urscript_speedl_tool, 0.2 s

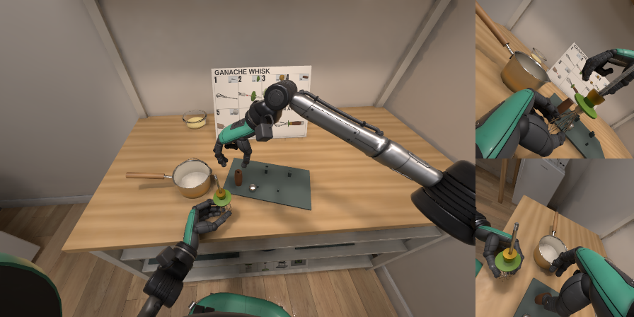R -15 359 333, 2 100 -5, -97 4 25, 40, tips 15 19 125, 24 74 126, 6 75 126, -10 40 66, -22 39 59. L -46 465 249, 86 12 49, 49 1 -87, 21, tips 14 -26 124, 21 -61 125, 4 -63 126, -12 -56 121, -28 -59 109. Base. Head 9 41. Camera 522, -1 72 70, 100 1 0

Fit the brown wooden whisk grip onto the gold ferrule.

speedl(in_tool([-0.135, -0.005, 0.106, -0.07, 0.03, -0.31]), a=5) # right
rq_move(148) # right
set_thumb([0.000, 0.000, 0.000]) # right
set_index([0.000, 0.000, 0.000]) # right
set_middle([0.000, 0.000, 0.000]) # right
set_ring([0.000, 0.000, 0.000]) # right
set_little([0.000, 0.000, 0.000]) # right
speedl(in_tool([0.000, 0.000, 0.000, 0.00, 0.00, 0.00]), a=5) # left
rq_move(239) # left
set_thumb([0.000, 0.000, 0.000]) # left
set_index([0.000, 0.000, 0.000]) # left
set_middle([0.000, 0.000, 0.000]) # left
set_ring([0.000, 0.011, -0.005]) # left
set_little([0.000, 0.000, 0.000]) # left
set_base([0.000, 0.000, 0.00])
set_head([0.00, 0.00])
